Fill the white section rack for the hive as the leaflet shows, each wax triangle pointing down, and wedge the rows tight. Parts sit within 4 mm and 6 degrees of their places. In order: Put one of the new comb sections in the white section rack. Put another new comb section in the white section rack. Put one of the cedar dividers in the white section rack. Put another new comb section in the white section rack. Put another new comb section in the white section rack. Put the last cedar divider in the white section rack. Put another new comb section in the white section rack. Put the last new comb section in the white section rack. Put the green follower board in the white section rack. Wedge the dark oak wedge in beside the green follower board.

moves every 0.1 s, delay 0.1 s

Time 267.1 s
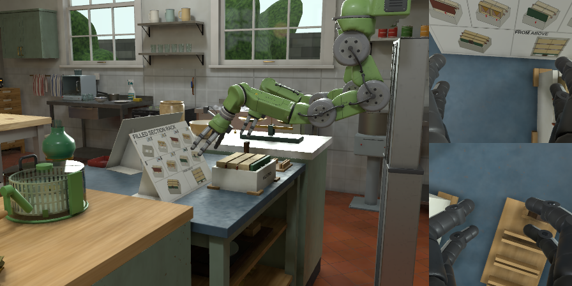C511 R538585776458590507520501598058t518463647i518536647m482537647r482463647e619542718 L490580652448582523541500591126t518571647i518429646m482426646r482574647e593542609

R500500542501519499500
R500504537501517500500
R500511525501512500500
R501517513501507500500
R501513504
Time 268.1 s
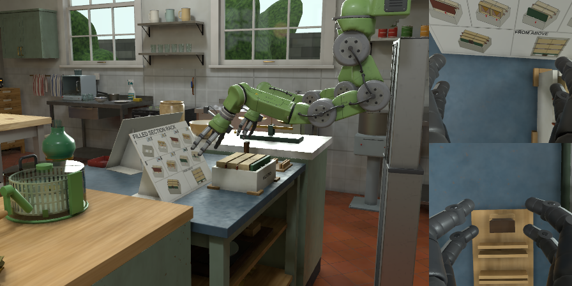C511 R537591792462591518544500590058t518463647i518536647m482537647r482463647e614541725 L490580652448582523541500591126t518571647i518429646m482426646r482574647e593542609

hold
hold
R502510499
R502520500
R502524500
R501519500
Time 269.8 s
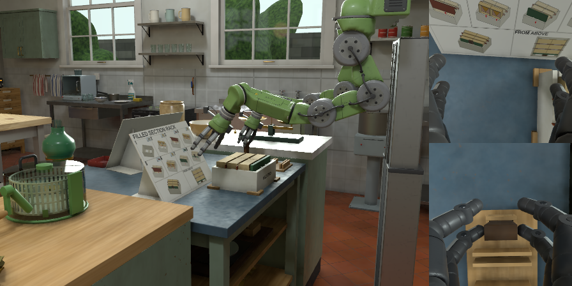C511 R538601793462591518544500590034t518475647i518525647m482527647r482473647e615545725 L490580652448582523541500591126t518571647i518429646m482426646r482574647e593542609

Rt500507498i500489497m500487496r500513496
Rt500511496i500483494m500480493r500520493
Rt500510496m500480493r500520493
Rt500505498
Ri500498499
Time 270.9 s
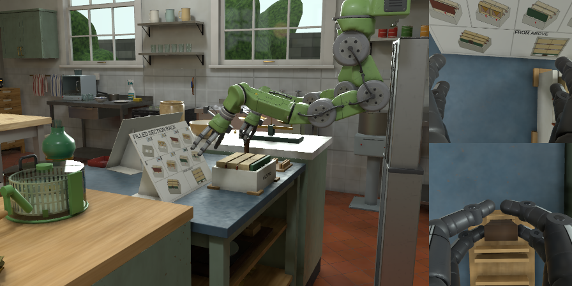C511 R538592793462591519544500590005t518487643i518508641m482525646r482475646e615542725 L490580652448582523541500591126t518571647i518429646m482426646r482574647e593542609

R499450487e498488497 Le499499500
R498456473
R497470458500500500500
R496483447
R496492441
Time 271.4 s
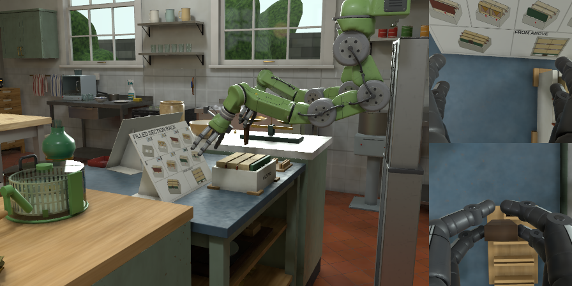C511 R536574778462590519544499590005t518487643i518508641m482525646r482475646e617539717 L490580652448582523541500591126t518571647i518429646m482426646r482574647e593541609

R495493440500500501500
R495494441
R495494442
R496494442
R498494441499499501500
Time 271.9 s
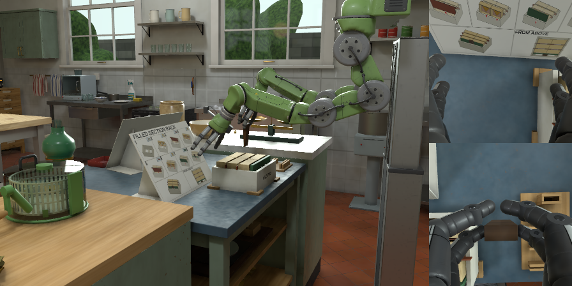C511 R534571751461590520544499590005t518487643i518508641m482525646r482475646e623540706 L490580652448582523541500591126t518571647i518429646m482426646r482574647e593541609

R500494440
R503494441
R506493441500500500500
R509494442
R515495443
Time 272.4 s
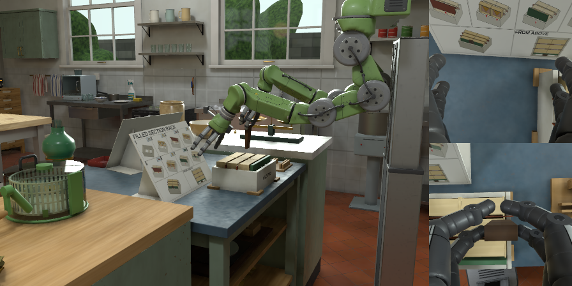C511 R535568721460589521544499590005t518487643i518508641m482525646r482475646e631539697 L490580652448582523541500591126t518571647i518429646m482426646r482574647e593541609

R520495445499500501500
R526494447
R529497451
R525510460
R518524471
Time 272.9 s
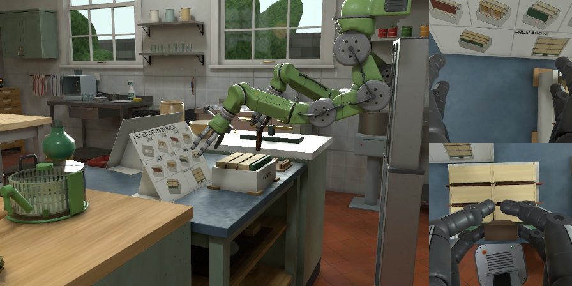C511 R547567693458588521544500590005t518487643i518508641m482525646r482475646e644538695 L490580652448582523541500591126t518571647i518429646m482426646r482574647e593541609

R510529485500500500500
R504526494
R502516499
hold
hold
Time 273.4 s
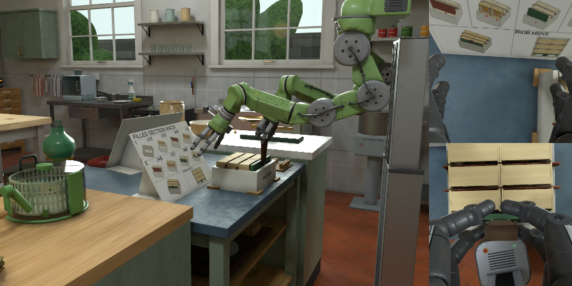C511 R549577689458588521544500590005t518487643i518508641m482525646r482475646e647541696 L490580652448582523541500591126t518571647i518429646m482426646r482574647e593541609

hold
R499502501
R496504503501500499500e494506498 Le500499500
R497508503e495509498 Le500498500
R499511501e499509500 Le500498500
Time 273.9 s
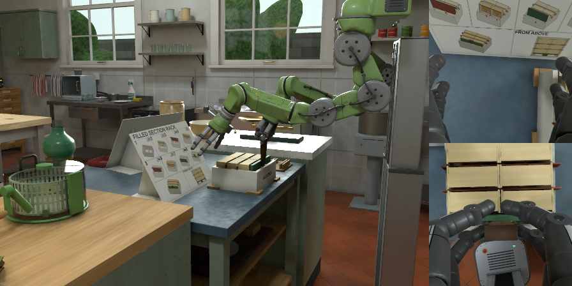C511 R548579690459589521544499590005t518487643i518508641m482525646r482475646e646543696 L490580652448582523541500591126t518571647i518429646m482426646r482574647e593541609

R501514499
R501517499
R501519500
R501520500499500499500
R500519500
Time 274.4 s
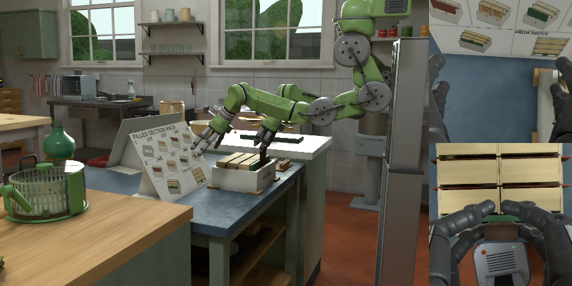C511 R548587690459589521544499590005t518487643i518508641m482525646r482475646e647546696 L490580652448582523541500591126t518571647i518429646m482426646r482574647e593541609

R500519500
R501515500
R501511500
R501508500
R500507500500500499500
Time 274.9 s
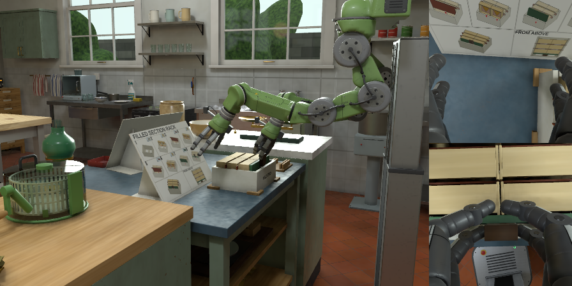C511 R548596690460589521544499590005t518487643i518508641m482526646r482475646e647548696 L490580652448582523541500591126t518571647i518429646m482426646r482574647e593541609

hold
Rr500519494
R501501501
hold
hold
R501502500
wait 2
R501500500
hold
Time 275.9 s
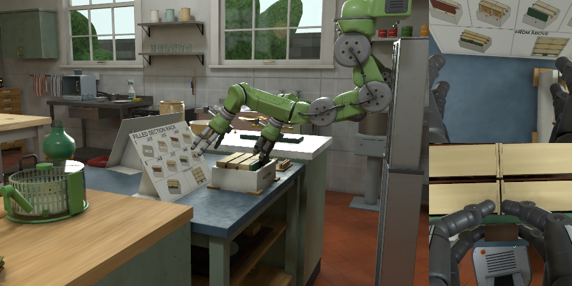C511 R548597690461590521544499590005t518487643i518508641m482526646r482475646e646548696 L490580652448582523541500591126t518571647i518429646m482426646r482574647e593541609

hold
hold
R501499500
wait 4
Rt500497501i500503501m500484495r500516495
Rt500489503i500514505m500495499r500504499
Rt500480503i500524505m500507500r500493500
Rt500481503i500524505m500510501r500489501
Ri500516501m500511500r500489500
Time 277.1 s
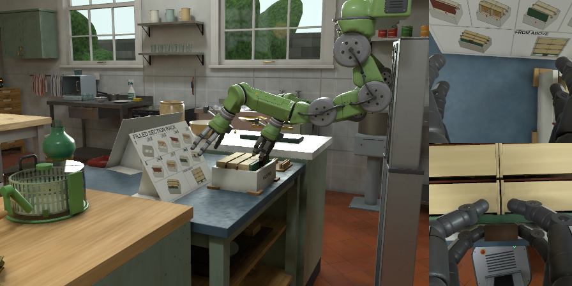C511 R548596690461590521544499590036t518472646i518524646m482529646r482472646e646548696 L490580652448582523541500591126t518571647i518429646m482426646r482574647e593541609

Ri500508500m500506500r500493500
Ri500503500m500502500r500498500
hold
hold
R503491499e502492501 Le501495500
R505482500
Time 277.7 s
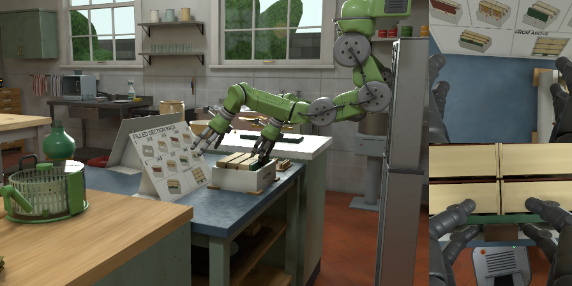C511 R548596690461590521544499590056t518464647i518536647m482536647r482464646e647547696 L490580652448582523541500591126t518571647i518429646m482426646r482574647e593540609

R508471506
R512467515e508498501 Le500500500
R514464527
R516467536500500500500
R516470538
